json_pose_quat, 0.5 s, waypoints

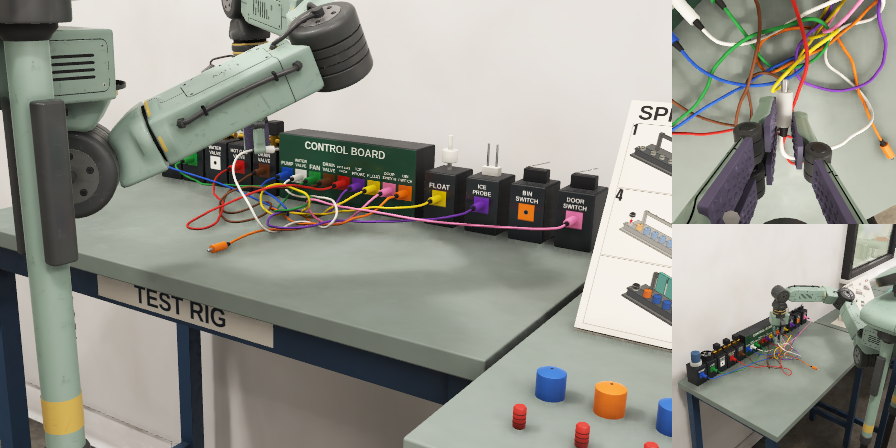R 660 134 139, 5 -4 -100, -51 -86 1, 11. Base. Camera -339 -953 394, 72 65 -26, 67 -74 1
{"arm": {"position": [0.660, 0.134, 0.139], "rotation": [0.014, 0.963, -0.267, 0.030], "gripper": 0.011}, "base": [0.000, 0.000, 0.000]}

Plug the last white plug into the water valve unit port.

{"arm": {"position": [0.687, 0.322, 0.100], "rotation": [0.001, 0.999, -0.015, 0.037], "gripper": 0.000}}
